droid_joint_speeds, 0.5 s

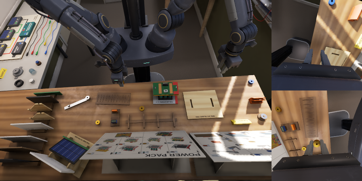R joints -3 31 29 119 -42 53 -25, 354 -74 990, 0 -1 -100, -100 6 0, 23. L joints 36 10 -5 114 -20 44 -108, 303 450 982, 0 0 -100, 99 17 0, 27. Torso joints 576. Base. Camera 787 77 1659, -49 -10 -87, 0 99 -11

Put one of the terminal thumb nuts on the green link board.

[-0.42, 0.62, 0.37, -0.59, -0.22, 0.44, -1.02, 1.00, 0.00, 0.00, 0.00, 0.00, 0.00, 0.00, 0.00, 0.76, 0.000, 0.000, 0.000, 0.000]
